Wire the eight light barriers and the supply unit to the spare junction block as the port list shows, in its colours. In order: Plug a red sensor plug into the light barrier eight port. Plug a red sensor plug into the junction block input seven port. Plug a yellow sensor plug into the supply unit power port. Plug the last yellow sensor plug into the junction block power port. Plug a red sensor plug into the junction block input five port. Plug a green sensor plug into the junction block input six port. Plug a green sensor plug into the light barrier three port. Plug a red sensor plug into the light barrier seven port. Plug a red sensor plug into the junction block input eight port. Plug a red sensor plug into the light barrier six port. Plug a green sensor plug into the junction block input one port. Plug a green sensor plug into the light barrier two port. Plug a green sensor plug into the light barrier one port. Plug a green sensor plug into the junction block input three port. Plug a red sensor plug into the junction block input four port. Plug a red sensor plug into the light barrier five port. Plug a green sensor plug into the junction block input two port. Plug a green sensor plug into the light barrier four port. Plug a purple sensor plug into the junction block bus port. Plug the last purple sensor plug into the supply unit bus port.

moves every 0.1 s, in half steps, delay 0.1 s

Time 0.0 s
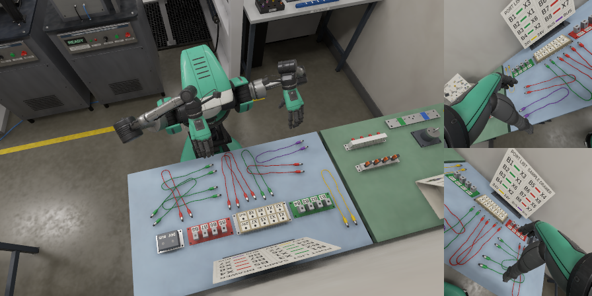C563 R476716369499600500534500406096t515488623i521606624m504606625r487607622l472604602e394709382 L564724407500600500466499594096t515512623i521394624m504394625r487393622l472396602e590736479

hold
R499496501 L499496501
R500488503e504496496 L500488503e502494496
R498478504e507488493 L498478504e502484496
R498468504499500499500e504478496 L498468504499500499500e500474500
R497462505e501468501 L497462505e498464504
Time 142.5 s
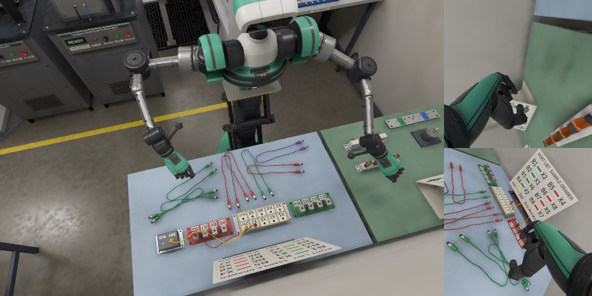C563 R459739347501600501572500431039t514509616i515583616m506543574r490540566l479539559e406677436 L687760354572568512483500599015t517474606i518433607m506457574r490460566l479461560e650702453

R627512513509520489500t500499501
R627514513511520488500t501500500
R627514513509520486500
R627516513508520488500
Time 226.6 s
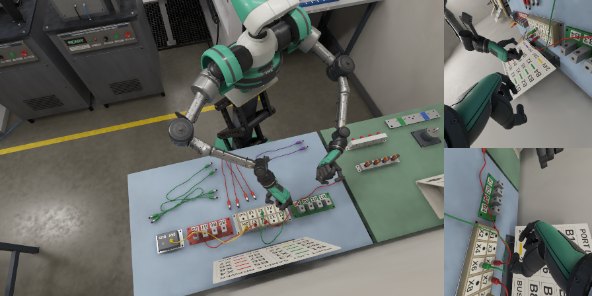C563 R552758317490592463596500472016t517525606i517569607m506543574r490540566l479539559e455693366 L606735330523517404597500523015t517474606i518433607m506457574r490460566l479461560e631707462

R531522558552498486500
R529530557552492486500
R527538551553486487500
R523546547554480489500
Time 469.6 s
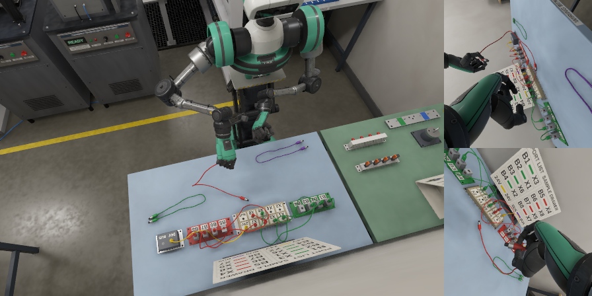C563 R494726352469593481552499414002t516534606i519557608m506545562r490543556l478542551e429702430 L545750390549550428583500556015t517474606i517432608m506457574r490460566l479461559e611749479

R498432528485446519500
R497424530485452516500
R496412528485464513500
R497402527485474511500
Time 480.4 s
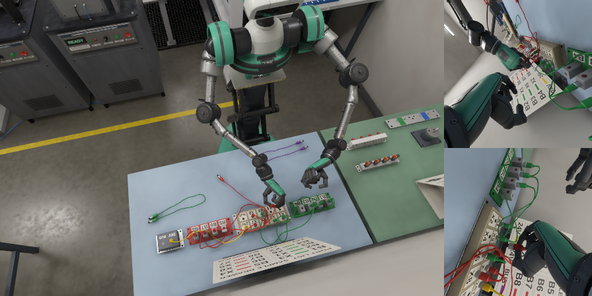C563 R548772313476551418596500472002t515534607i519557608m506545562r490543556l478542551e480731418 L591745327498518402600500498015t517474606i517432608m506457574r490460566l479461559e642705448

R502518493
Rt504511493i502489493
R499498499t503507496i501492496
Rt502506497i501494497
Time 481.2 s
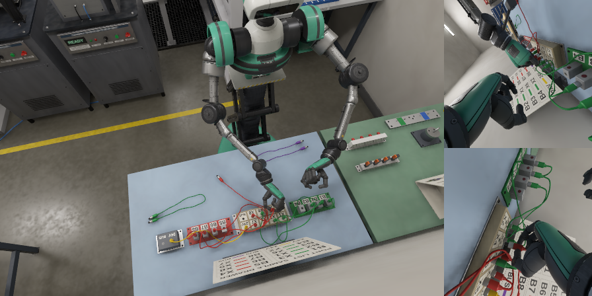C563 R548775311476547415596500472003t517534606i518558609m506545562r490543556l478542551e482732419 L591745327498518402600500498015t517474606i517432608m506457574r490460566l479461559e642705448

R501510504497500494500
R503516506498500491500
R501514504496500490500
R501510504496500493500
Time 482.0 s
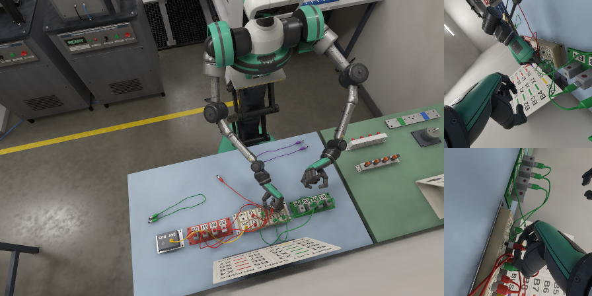C563 R549779312479547414596493472003t516534606i518558609m506545562r490543556l478542551e485736423 L591745327498518402600500498015t517474606i517432608m506457574r490460566l479461559e642705448

R497512500i502492496
R497512500t501507497i502491495
R497512500t502508496i502489494
R497510500t502509495i502488493
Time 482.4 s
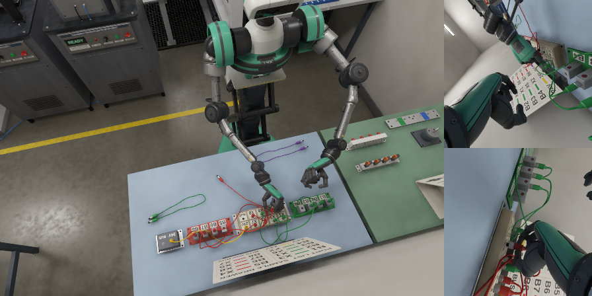C563 R549780312479546414596493472002t516534606i519558608m506545562r490543556l478542551e486736423 L591745328498518402600500498015t517474606i517432608m506457574r490460566l479461559e642705448

Rt502510495i502487493
Rt503512494i503486492
R497504500500500500500t504518490i504481487m500500501
R497500500500500497500t504520488i505479485
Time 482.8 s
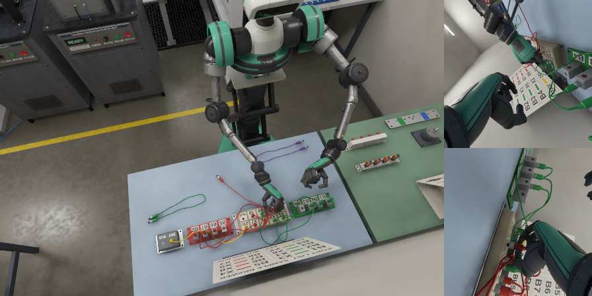C563 R549781312479546414596493472002t515534606i518558608m506545562r490543556l478542551e486736423 L591745328498518402600500498015t517474606i517432608m506457574r490460566l479461559e642705448

R499498499t504521488i505478485
R499500499500500497500t504521487i505479485
R497502500t503517490i504482488m500500499
R497508503499500499500t503513493i503486492m500500498r500501499l500501499
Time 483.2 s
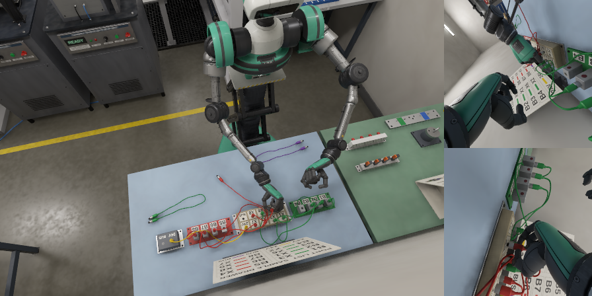C563 R549780312480547414596491472002t516534606i518557608m506545563r490543556l478542551e485737423 L591745327498518402600500498015t517474606i517432608m506457574r490460566l479461559e642705448

R496516501t503512494i503487493m500500499
R496522501t503514493i503485491
R493530501t504516491i504483489l500499500
R493536501t504518490i504481487r500499501
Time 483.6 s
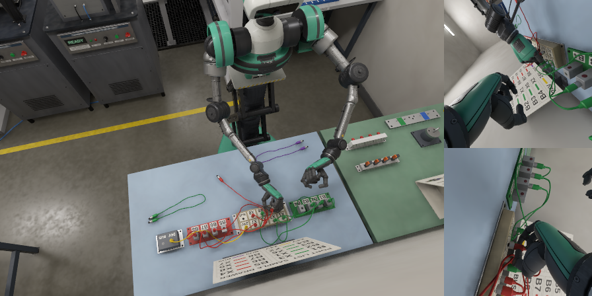C563 R549781312481546413596489473002t514535606i518558608m506545562r490544555l478543550e487737425 L591745328498517402600500498015t517474606i517432608m506457574r490460566l479461559e642705448

R492536500t506520489i505479486m500500501
R493528501t506521488
R493518501
R496508501
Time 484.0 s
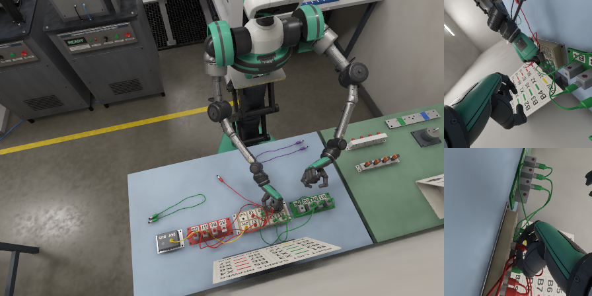C563 R549783312481546413596489473001t512535605i518558608m506545563r490543556l478542550e488737425 L591745328498517402600500498015t517474606i517432608m506457574r490460566l479461559e642705448

R497500500
R500496500
R500496500
R500496500
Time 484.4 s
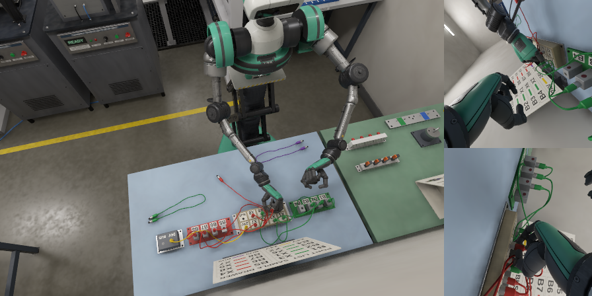C563 R549782312480547414596490472001t514535606i518557608m506545563r490543556l478542550e487737424 L591746327498518402600500498015t517474606i517432608m506457574r490460566l479461559e642705448

Rt505517490i504482489m500500499
Rt504513493i503486492r499501499l501501500
Rt503509495i502489494
hold
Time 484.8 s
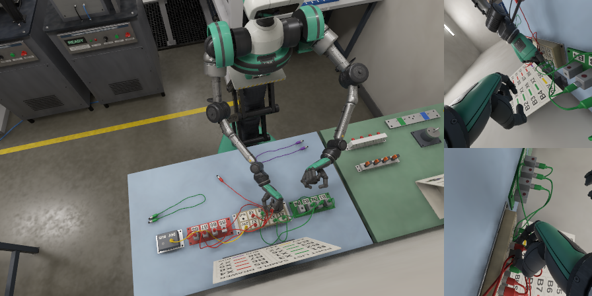C563 R549782312480547414596490473002t514535606i518557608m506545562r490543555l478542550e487737424 L591745327498518402600500498015t517474606i517432608m506457574r490460566l479461559e642705448

hold
hold
R500498500501500504500t501505498i501494497
R500498500504500510500t500501500i500499500
R500500500504500513500t500499500i500501500
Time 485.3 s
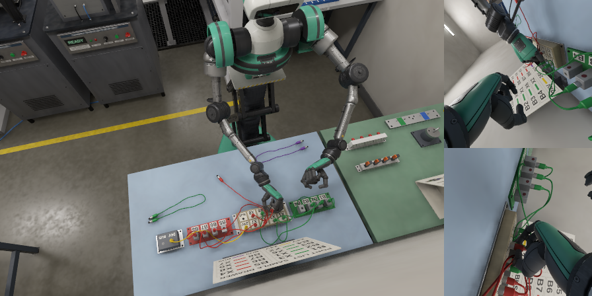C563 R549782312479547414596492472002t515534606i518558609m506545562r489544555l478543550e486736423 L591745327498518402600500498015t517474606i517432608m506457574r490460566l479461559e642705448

R500500500504500513500t500498500i500501500
Rt500498499i500501499
R500498500503500503500t500497499i500502499
R500490500t501492500i499509499m500499504r500500503l500500502
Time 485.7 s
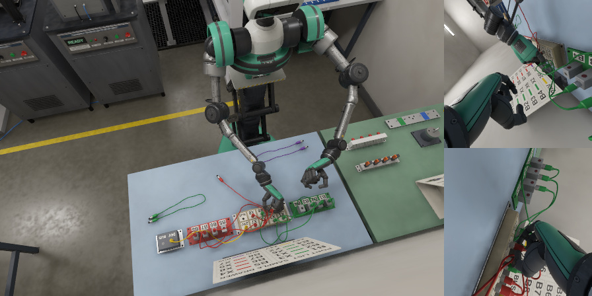C563 R549782312476547415596500472006t515532606i518560609m506545562r489544555l478543550e486735421 L591745327498518402600500498015t517474606i517432608m506457574r490460566l479461559e642705448

R500478500m500499506r500498506l501498505
R503458506503500500500t502497501i499505500r501497507l501497506e471484486
R503442516507500499500m500500506r500499504l500499503
R509426535514500495500m500500506r500500502l501498503
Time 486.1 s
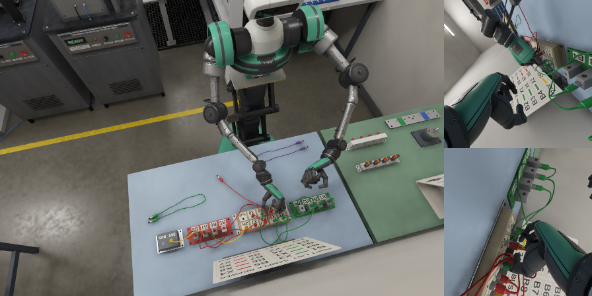C563 R549776313476548416596500472016t516525607i517568608m506544568r490541562l478540555e480732419 L591745327498518402600500498015t517474606i517432608m506457574r490460566l479461559e642705448

R518424559523500493500r500500502l501499503
R525432579526500493500m500499503
R526446586526500493500r500500502
R521466572522500494500r500500502l500500501
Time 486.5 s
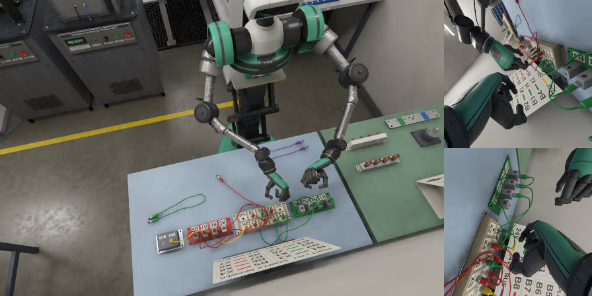C563 R553762326478561424596500472015t517526607i517568608m506544573r490541564l479539558e471729418 L591745327498518402600500498015t517474606i517432608m506457574r490460566l479461559e642705448

R516480550514500495500r500499501l500500501
R507494526r500499501
R502498509
hold
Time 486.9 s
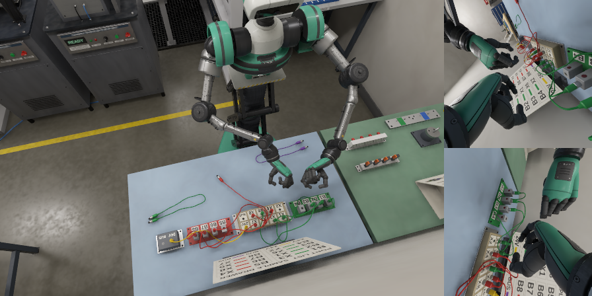C563 R555759335480568429596500473014t517526607i517568608m506543574r490540566l479539559e470730419 L591745327498518402600500498015t517474606i517432608m506457574r490460566l479461559e642705448

hold
hold
Le497516505
Le495528510
L499502501e492532512
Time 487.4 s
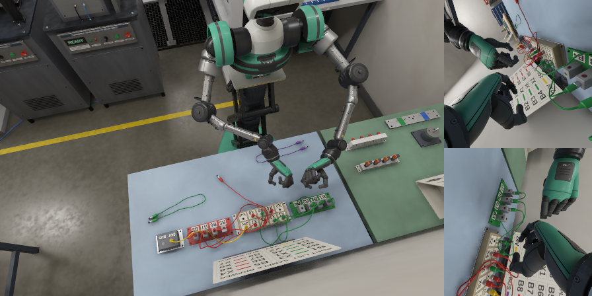C563 R555759335480568429596500472014t517526607i517568608m506543574r490540566l479539559e470730419 L591745327498518402600500498015t517474606i517432608m506457574r490460566l479461559e641708449

Le494530511
Le491528511
Le491530511
Le488530511
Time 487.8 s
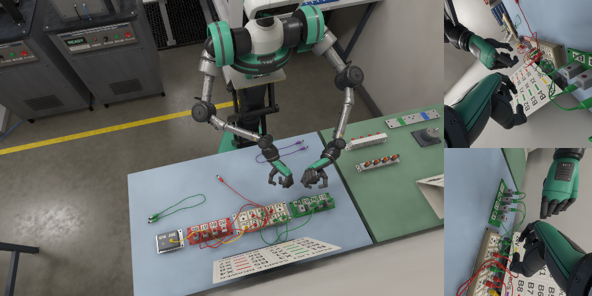C563 R555759335480568429596500472014t517526607i517568608m506543574r490540566l479539559e470730419 L591746327498518402600500498015t517474606i517432608m506457574r490460566l479461559e640714451

L500502500e485532511
Le482530510
Le481532512
Le478534512
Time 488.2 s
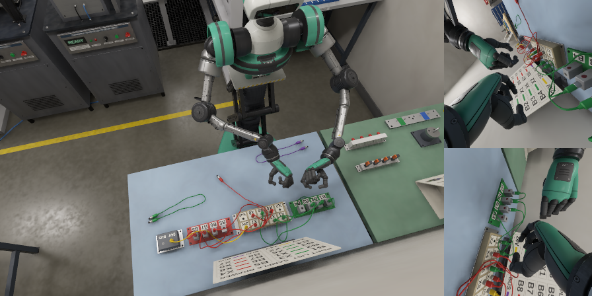C563 R555759335480568429596500472014t517526607i517568608m506543574r490540566l479539559e470730419 L591745327498517402600500498015t517474606i517432608m506457574r490460566l479461559e636720453

Le475536511
Le470536511
Le464538511
Le457538509
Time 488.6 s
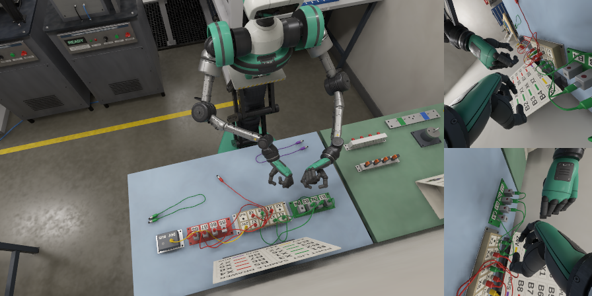C563 R555759335480568429596500472014t517526607i517568608m506543574r490540566l479539559e470730419 L591745327498517402600500498015t517474606i517432608m506457574r490460566l479461559e630728455

L500502500e453538507
L500502500500498500500e464526505
Le484512503
hold
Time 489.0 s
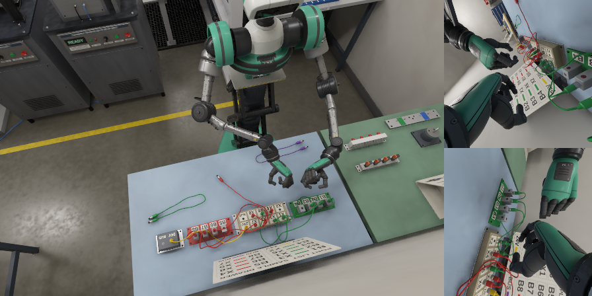C563 R555759335480568429596500472014t517526607i517568608m506543574r490540566l479539559e470730419 L591746327498517402600500498015t517474606i517432608m506457574r490460566l479461559e623733456

hold
hold
B501496497
B504488493
B507479489
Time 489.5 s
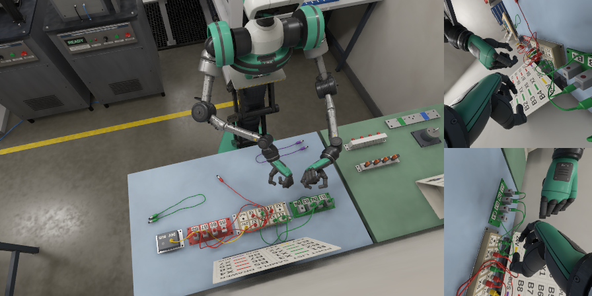C563 R554759335479568429596500472014t517526607i517568608m506543574r490540566l479539559e468730418 L590745327498517401600500498015t517474606i517432608m506457574r490460566l479461559e621733455

L492500497501500499500 B510471485
B512464481
L495500497 B514457477
B516451473
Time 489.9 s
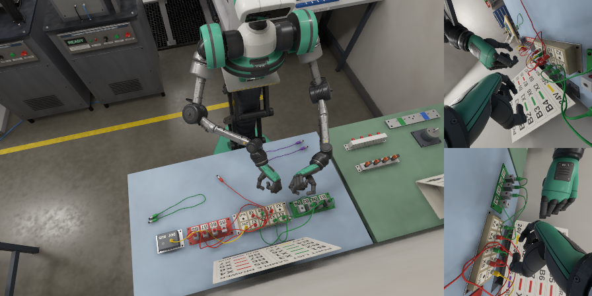C563 R535759326476568431595500467014t517526607i517568608m506543574r490540566l479539559e452730414 L571745317493517402600500493015t517474606i517432608m506457574r490460566l479461559e607733442

B518445470
B519439467
B520435465
B521432463
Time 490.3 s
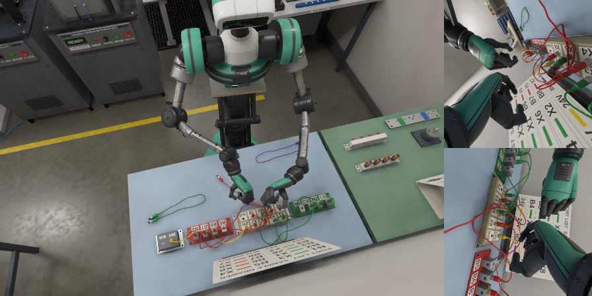C563 R500759315470568433591500459014t517526607i517568608m506543574r490540566l479539559e423730409 L535746302484517403599500484015t517474606i517432608m506457574r490460566l479461559e580733423

B522430462
B522429462
B522430462
B522431462
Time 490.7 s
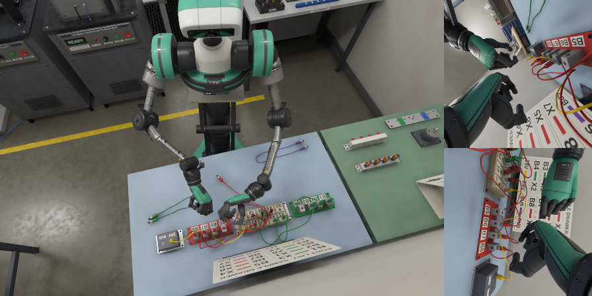C563 R455759305463568437586500450014t517526607i517568608m506543574r490540566l479539559e389730407 L488746289474518405596500474015t517474606i517432608m506457574r490460566l479461559e547733404

B521433464
B520436466
B519440468
B518445470
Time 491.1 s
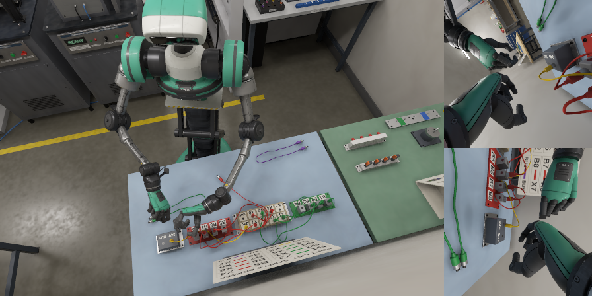C563 R411759300457568441581500441014t517526607i517568608m506543574r490540566l479539559e358730408 L443746280465518408593500464015t517474606i517432608m506457574r490460566l479461559e514733389

B516451473
B514457477
R504498502501500501500 B512464481
B509473485
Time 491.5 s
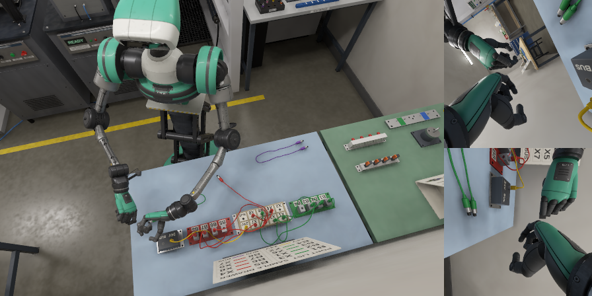C563 R380759299453568444576500435014t517526607i517568608m506543574r490540566l479539559e336730411 L410746277458518411590500457015t517474606i517432608m506457574r490460566l479461559e491733381

B506481489
B504489494
hold
hold
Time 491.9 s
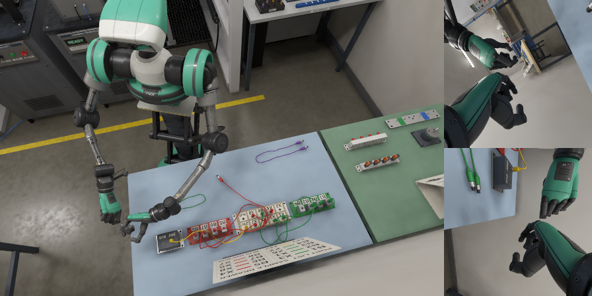C563 R369759300451568446574500433014t517526607i517568608m506543574r490540566l479539559e330730412 L398745277456518412589499455015t517474606i517432608m506457574r490460566l479461559e484733379

hold
hold
hold
hold
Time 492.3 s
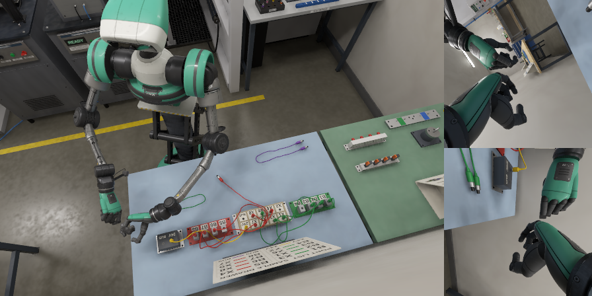C563 R370759300451568446574501433014t517526607i517568608m506543574r490540566l479539559e330730412 L399745277455517412589500455015t517474606i517432608m506457574r490460566l479461559e484733379

hold
hold
L512500508506500497500
L526498517512500495500t500502500i500499499
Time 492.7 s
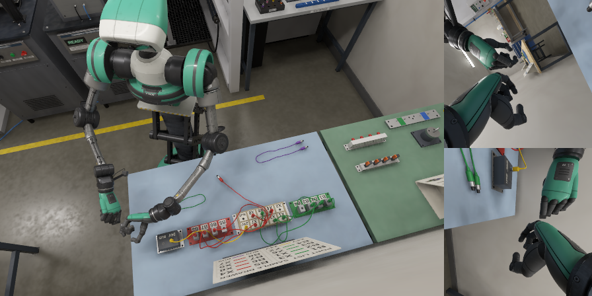C563 R369759299451568446574500433014t517526607i517568608m506543574r490540566l479539559e330730412 L399746277455518412589500455015t517474606i517432608m506457574r490460566l479461559e485733379

L548498532520498490500
L565500546532496485500i500499500
L586500557539494481500
L598500565546490480500
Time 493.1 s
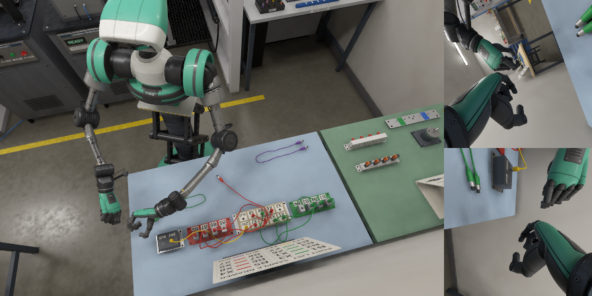C563 R369759299451568446574500433014t517526607i517568608m506543574r490540566l479539559e330730412 L409746285459537416590500456017t517476606i517431608m506457574r490460566l479461559e503728380

L602504569551488479500
L601506568551484479500
L601506568551482482500
L601508568552478483500
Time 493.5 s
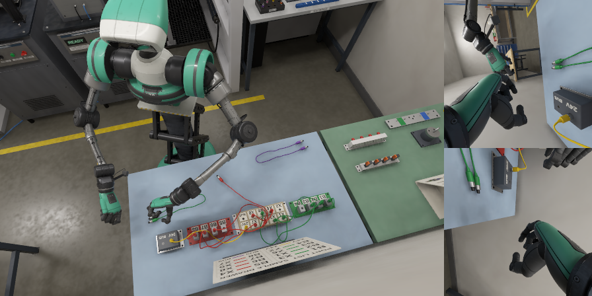C563 R370759300451568446574500433014t517526607i517568608m506543574r490540566l479539559e330730412 L431749300474568431594500465017t517476606i517431608m506457574r490460566l479461559e521717386

L601512568553474485500
L601514568553470487500
L602516569554466492500
L602520569556464493500
